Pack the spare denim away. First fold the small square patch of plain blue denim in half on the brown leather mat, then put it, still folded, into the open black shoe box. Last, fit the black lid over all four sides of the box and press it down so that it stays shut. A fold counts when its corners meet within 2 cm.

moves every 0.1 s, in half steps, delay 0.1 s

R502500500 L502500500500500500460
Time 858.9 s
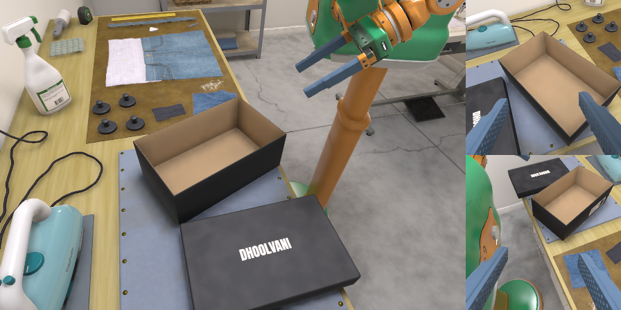C547 R535551467494568427402509517080e543551541 L536575367423564497499503600080e543513389

L495502495500500500460e499498506
L481506489500502500463e500496512
L460512480e492500517
L440518469498502500500e485504518
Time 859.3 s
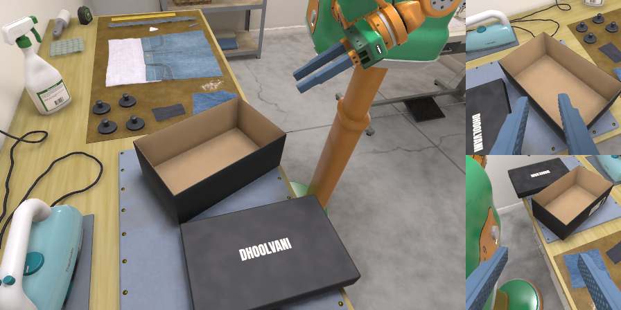C547 R535551467494568427402509517080e543551541 L533576366423564498500503600033e543512390

R502500500 L421522462498504500500e474512514
L407526460498504500500
L402532468496504499500
L400534478496504501500
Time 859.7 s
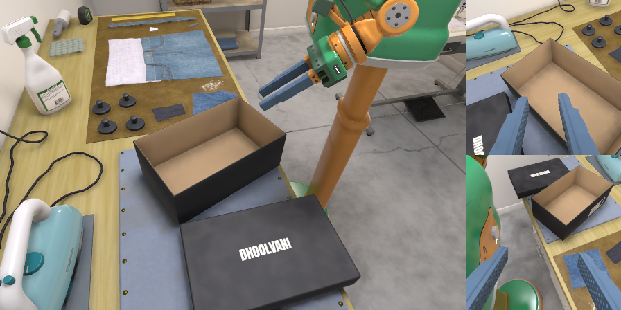C547 R535551467493568427402509517080e543551541 L512583358425566501504504600033e534517393

L398534489498504502500e455540520
L399536502498502502500
L399538512498502502500
L400540518498504502500
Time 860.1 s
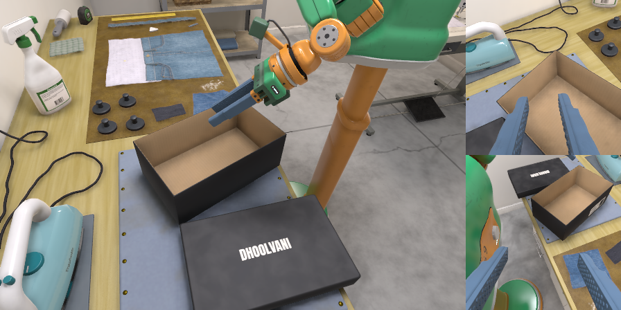C547 R535551467493568427402509517080e543551541 L492591357425566503507504600033e527524396

L406538521
L414536522498502500500
L435528519498502500500
L456518514
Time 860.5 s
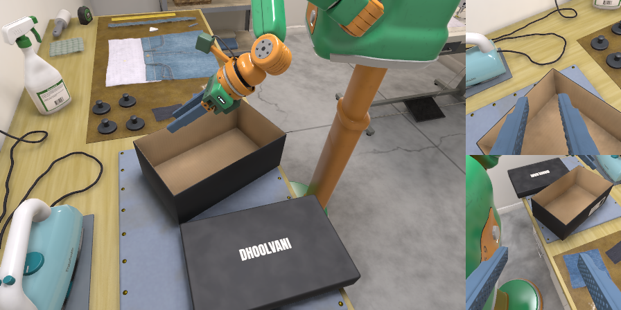C547 R535551467494568427402509517080e543551541 L472599361426567504510505599033e521532401

L477510507
hold
hold
hold
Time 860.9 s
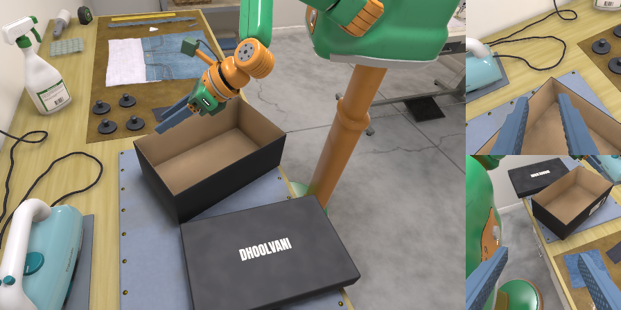C547 R535551467494568427402509517080e543551541 L468601362425567504510505599033e520535403

hold
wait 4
L504500501
Le485536520
Le475572535
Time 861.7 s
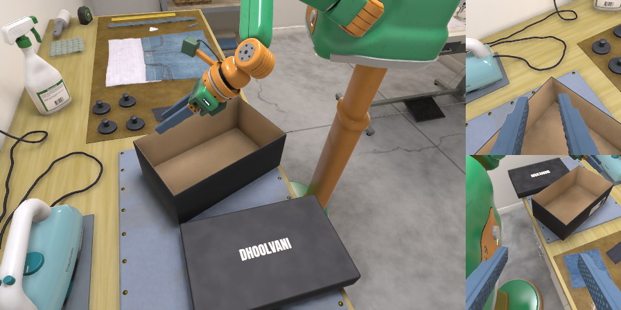C547 R535551467494568427402509517080e543551541 L468601362425566504510505599033e519538404

L502500502500502500500e477588535
Le484592524
Re500500500 L502500502e493596517
L502500502e501596508
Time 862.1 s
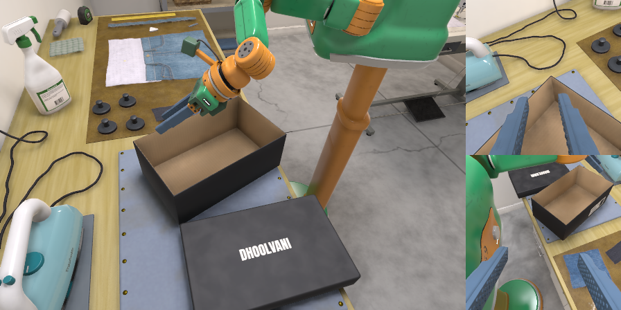C547 R535551467494568427402509517080e543551541 L468601362426567504510505599033e515552409

L502500502e508592497
L502500502e516590488
Le523586479
L504502503500500500500e528580472
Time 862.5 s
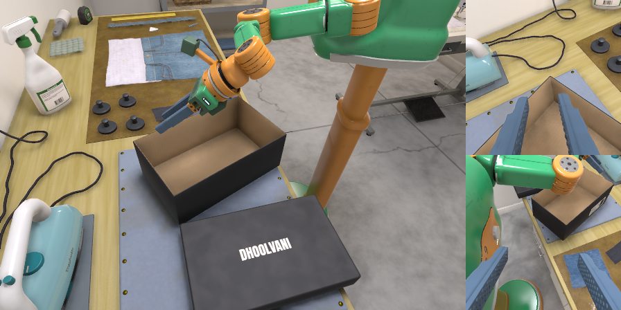C547 R535551467494568427402509517080e543551541 L468601362425566504510506599033e517571409

Le533574464
Le539568455
L502502500e544560448
Le548550444
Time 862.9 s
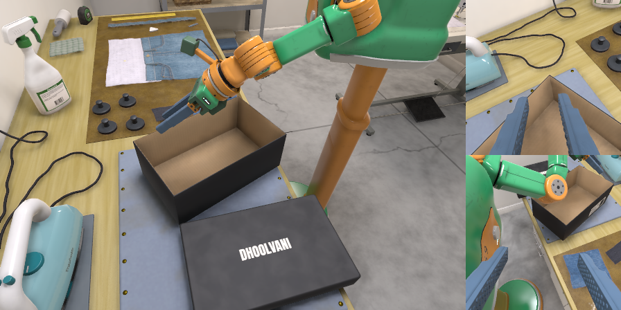C547 R535551467494568427402509517080e543551541 L468601362426567503510506599033e524587402

Le551540439
L504500501e546528444
L504500501500502500500e527512467
Le508502489
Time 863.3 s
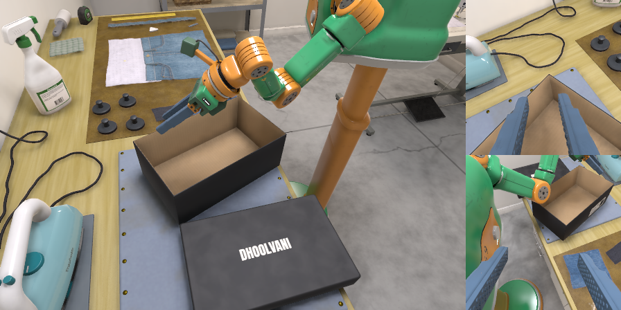C547 R535551467494568427402509517080e543551541 L468601363425567504510506599033e534596390

hold
hold
L508500517498508500500
L517502537496516497500
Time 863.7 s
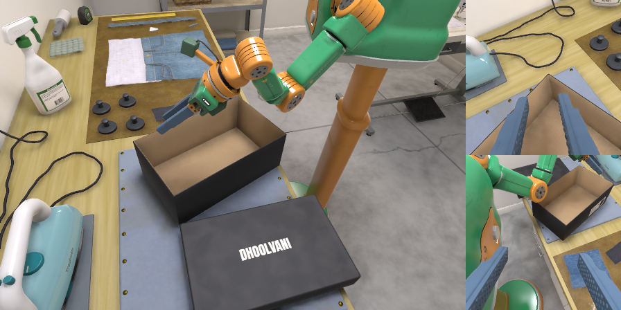C547 R535551467494568427402509517080e543551541 L468601363426567504511506599033e535596388

L524502556495526493500
L528502571493532491500e508506499
L531504577493536489500e519508482
L531506577493536489500e527506466
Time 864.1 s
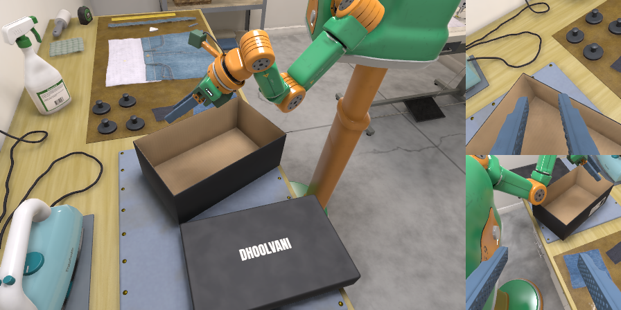C547 R535551467494568427402509517080e543551541 L473602376431571515531510595033e538599388

L534506576493538489500e526500459
L534506576495538489500e520494462
L534506576495538489500e512490469
L535506578493538489500e503488476
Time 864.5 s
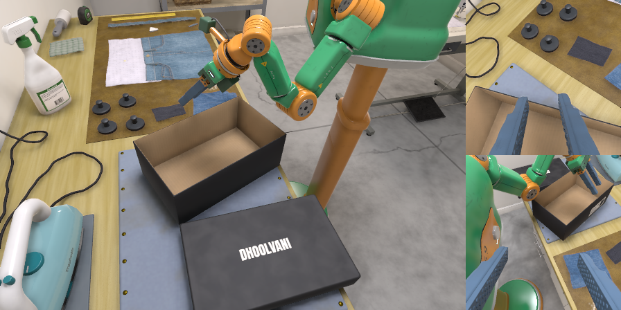C547 R535551467494568427402509517080e543551541 L479603390441576526552511584033e542598382

L535504578493538489500e495486481
L534504576495536489500e490484486
L534506572495536489500e488482488
L534508570495538489500e486478488
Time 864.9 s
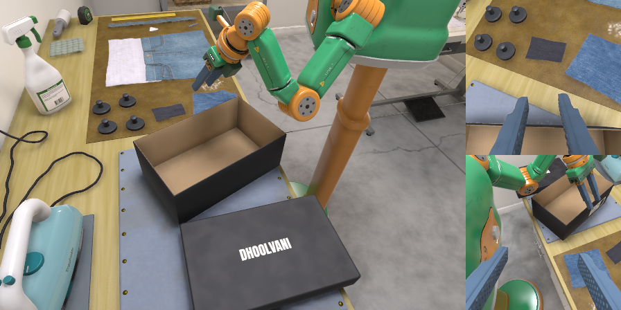C547 R535551467494568427402509517080e543551541 L486604406456582536574511567033e541596378

L533512565493538489500e483478490
L531516563493536491500e481478493
L531522563495532491500e484482496
L533530563497528492500e488488500
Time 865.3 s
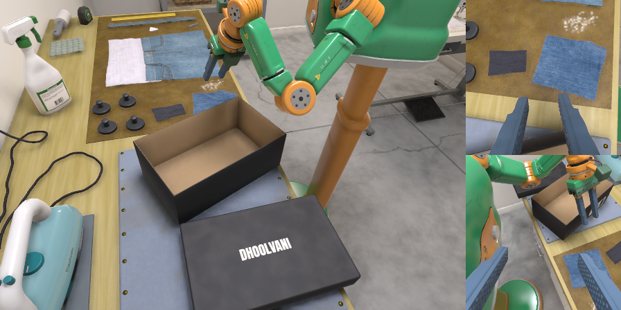C547 R535551467494568427402509517080e543551541 L493607423474588541591508541033e537590376

L537548566497528492500e493496503
L540564570497528493500e498512516
L539570566497526493500
L536568556497522493500
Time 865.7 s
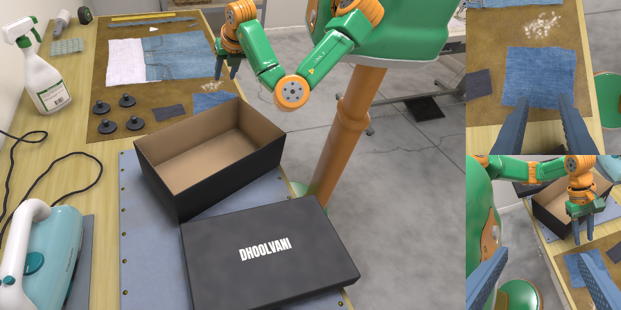C547 R535551467494568427402509517080e543551541 L501619437488590541598503522033e536592380

L529554540497518495500
L518536527498512498500
L510518514500506498500
hold
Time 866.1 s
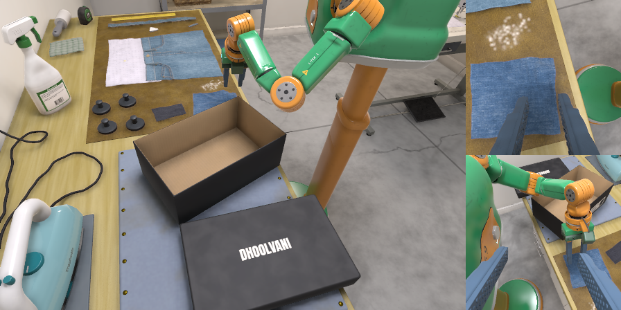C547 R535551467494568427402509517080e543551541 L506629445495591540599501511033e537595384

hold
hold
hold
L502514500
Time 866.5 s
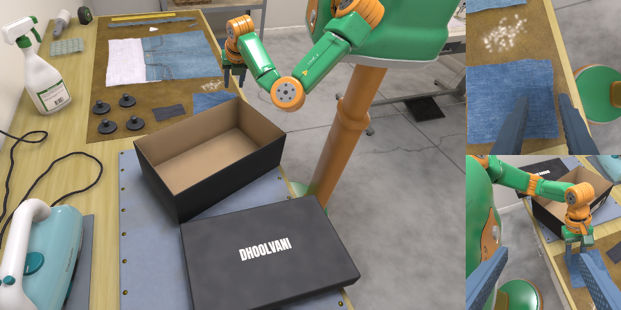C547 R535551467494568427402509517080e543551541 L506629446496591540599500510033e537596384

L506528501
L508546501
L510558503
L510556503
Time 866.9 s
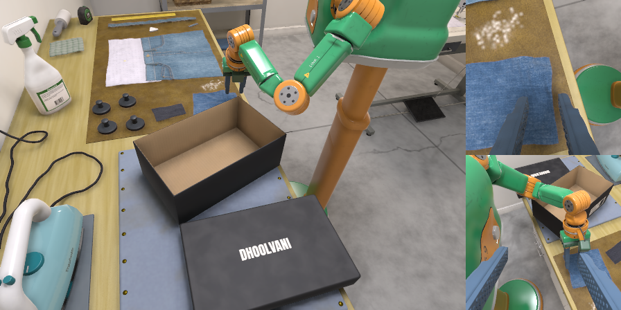C547 R535551467494568427402509517080e543551541 L507637446496591540599500510033e539598384

L508546501
L506534499
L504526499
L502522500
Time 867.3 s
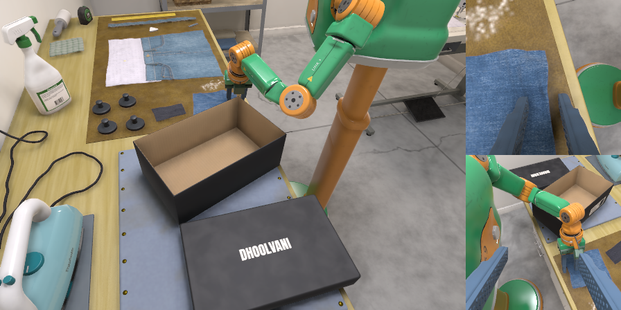C547 R535551467494568427402509517080e543551541 L508646447496591541599500510033e543600384

L502518500
L502516498
hold
hold
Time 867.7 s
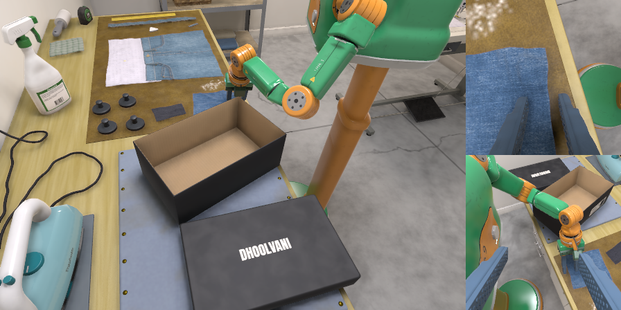C547 R535551467493568427402508517080e543551541 L508648447494591541599501510034e544601384

hold
L502512498
L502508500
hold
hold
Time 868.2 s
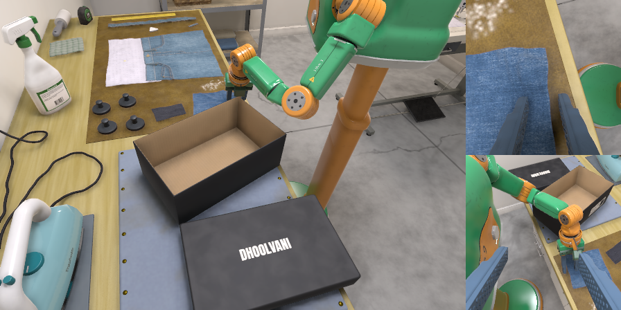C547 R535551467494568427402509517080e543551541 L508647447495591541599501510033e544601384

hold
hold
L502508498498500498467
hold
hold
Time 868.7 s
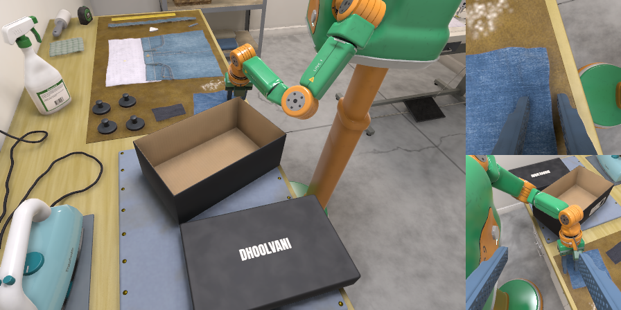C547 R535551467494568427402509517080e543551541 L507647447495591540599501511010e544601385

hold
hold
hold
hold
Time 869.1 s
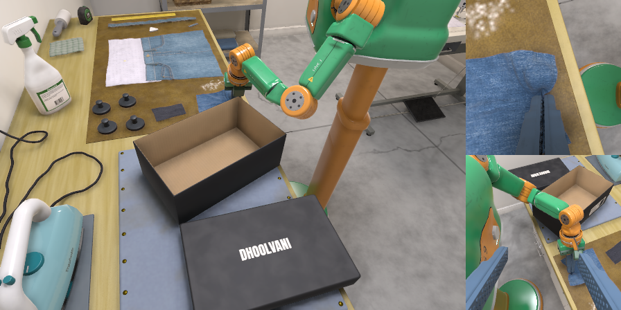C547 R535551467494568427402509517080e543551541 L507647447495591540599501511002e544601385

hold
hold
hold
L498494500
L490480499
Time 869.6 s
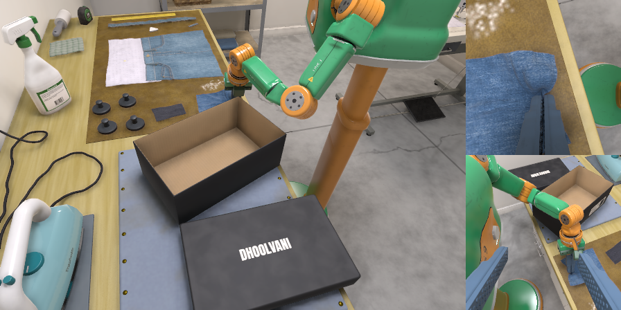C547 R535551467494568427402509517080e543551541 L507647447496592540599500510002e543601385

L480464497
L470458496
L456462496
L444468494502498500500
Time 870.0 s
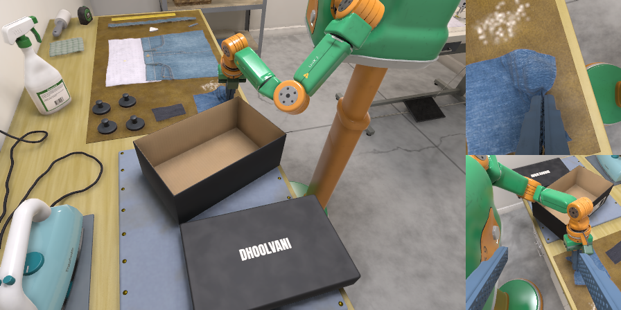C547 R535551467494568427402509517080e543551541 L502640446496592540599500510002e539599386

L439480491
L439494491
L451504493
L465508493
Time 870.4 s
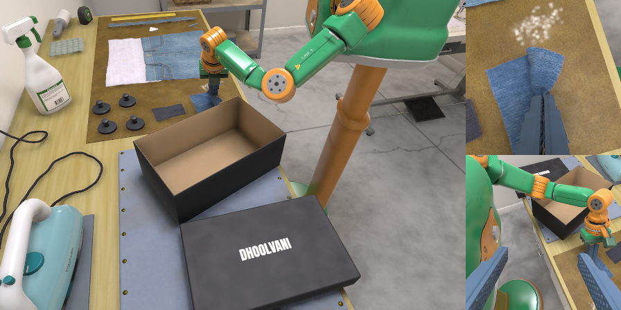C547 R535551467494568427402509517080e543551541 L489637445497591541599499511002e532594390

L480506495
hold
hold
hold
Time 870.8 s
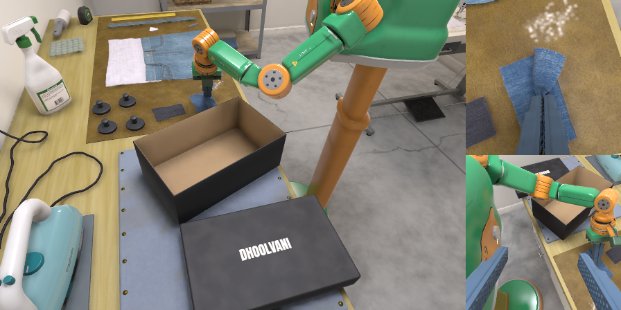C547 R535551467494568427402509517080e543551541 L485638444496591541599500511002e530592392

L496506497500494500500
L491512495500486500500
L487518494500476502500
L483520492500472502500
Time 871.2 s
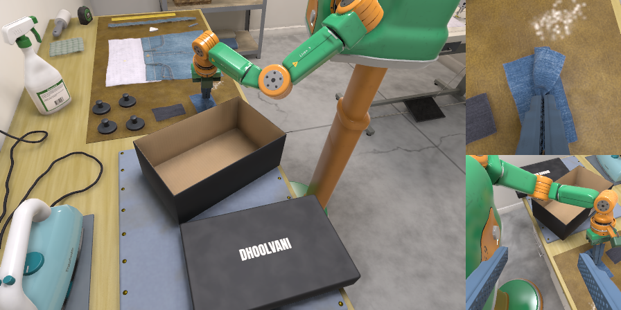C547 R535551467494568427402509517080e543551541 L483640444493591540598500518002e530593392

L485520492500478502500
L491518495500486500500
L495518495500492500500
L497516495
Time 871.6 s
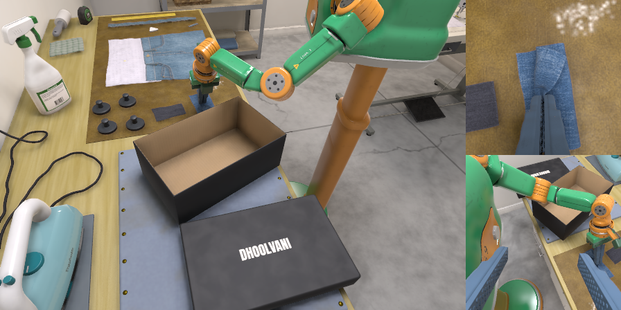C547 R535551467494568427402509517080e543551541 L480645443487591539595500532002e532595393

L498510498
hold
hold
hold
hold
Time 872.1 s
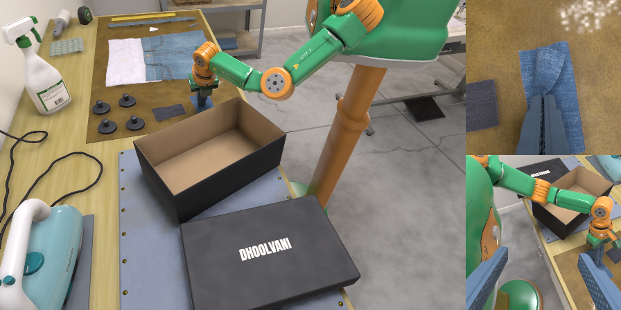C547 R535551467494568427402509517080e543551541 L480646443487591539595500533002e532595393

hold
L498500498500500500514
L496500497
L494498497
L495496495
L498486498
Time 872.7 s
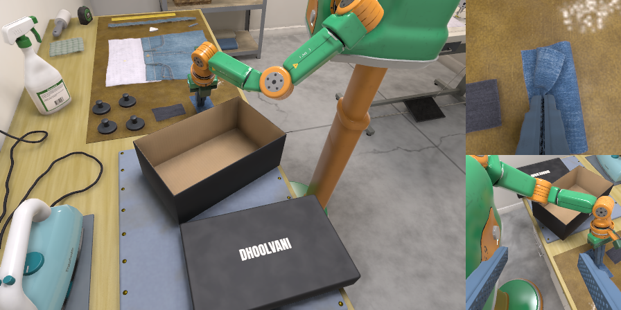C547 R535551467494568427402509517080e543551541 L479646442487591539595500533002e531594394

L500472498e491488491
L503458496
L505450493
L508442487
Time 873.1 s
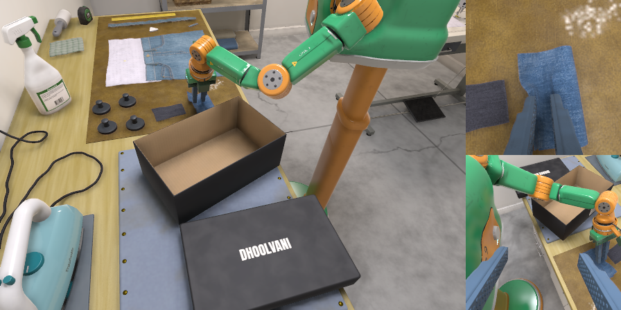C547 R535551467494568427402509517080e543551541 L478641442487591538595500533016e529592392

L509438479
L509448481
L506464485
L505482493
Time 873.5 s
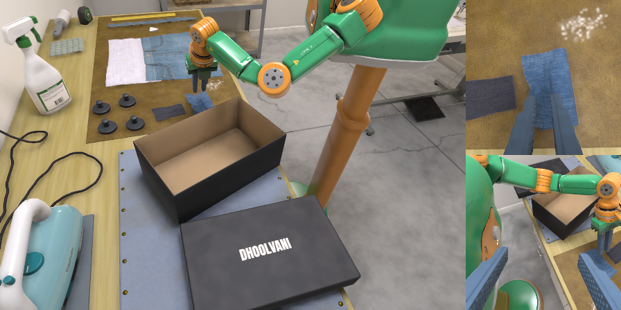C547 R535551467494568427402509517080e543551541 L479628438486591538595500533016e528589388

hold
hold
hold
L496516501500500500509
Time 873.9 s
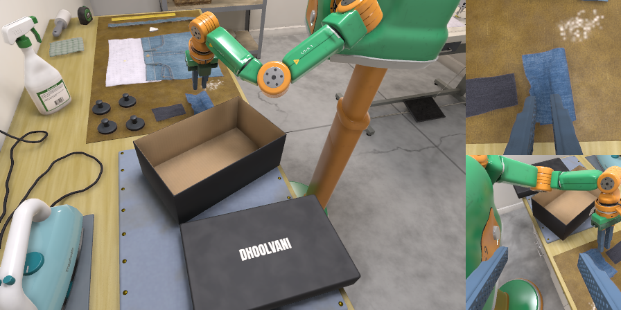C547 R535551467494568427402509517080e543551541 L480626437487591538595500532016e528588388

L490534503
L483552508
L478562509
L481558507
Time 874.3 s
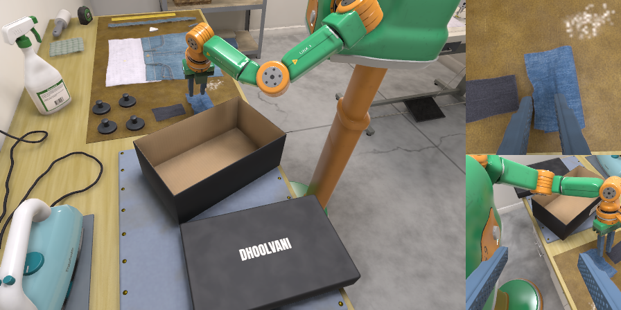C547 R535551467494568427402509517080e543551541 L476637439488591539595499532025e528590392

L487548504
L494538501
L500530500
L502524498
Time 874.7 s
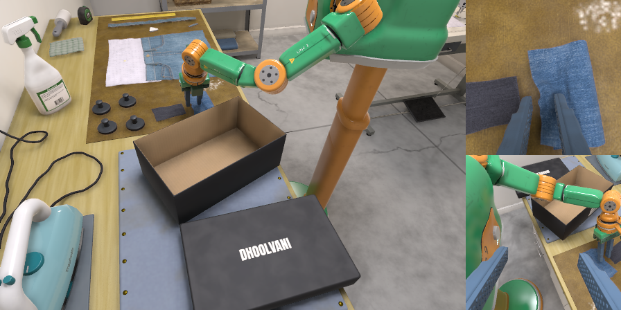C547 R535551467494568427402509517080e543551541 L474645440487591539595499532025e528591395

L502520498
L502512498
hold
hold
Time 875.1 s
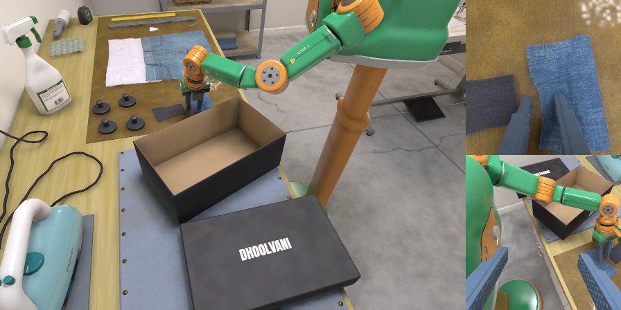C547 R535551467494568427402509517080e543551541 L474648440487591539595500533024e528592396

hold
L502506500500500500475
hold
hold
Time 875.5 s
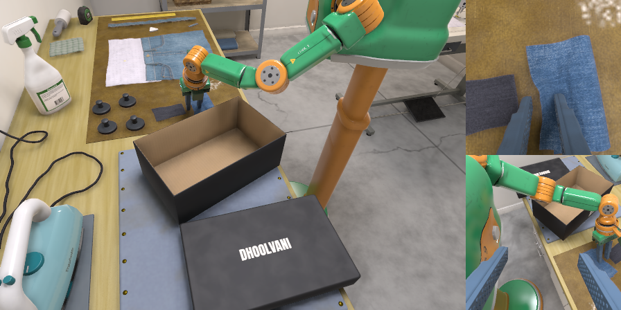C547 R535551467494568427402509517080e543551541 L474648440487591539595500533016e528592396

L500506498
hold
hold
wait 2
L504496499
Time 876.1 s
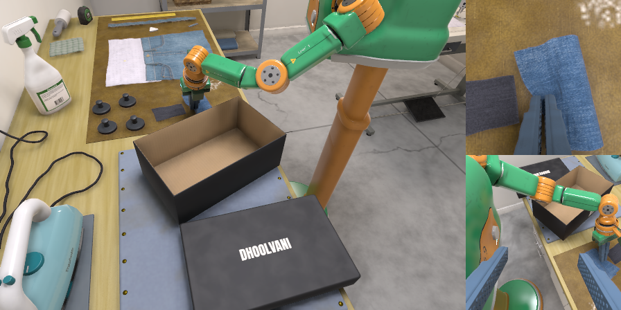C547 R535551467494568427402509517080e543551541 L474648440487591539595500532004e528592396

L508484501
L514476504
L521470505
L531472509
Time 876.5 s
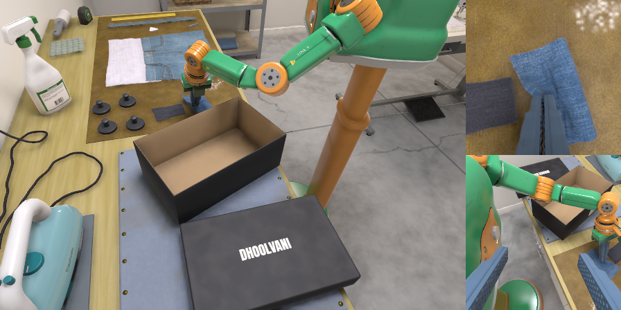C547 R534552467494568427402509517080e543551541 L476643441487591539594500533002e529593393

L537476511
L533484509
L525490508e505500491
L516494504
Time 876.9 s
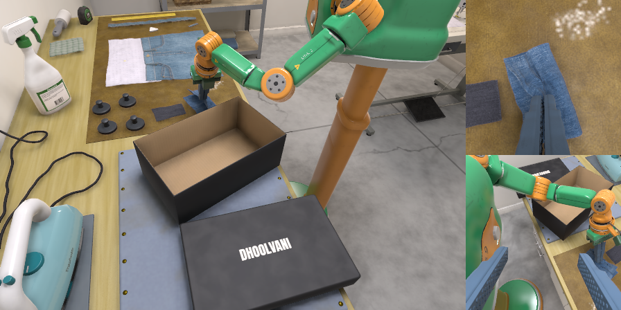C547 R535551467494568427402509517080e543551541 L482639443486591539594500533002e531594391

hold
L502500500500500500500
hold
hold
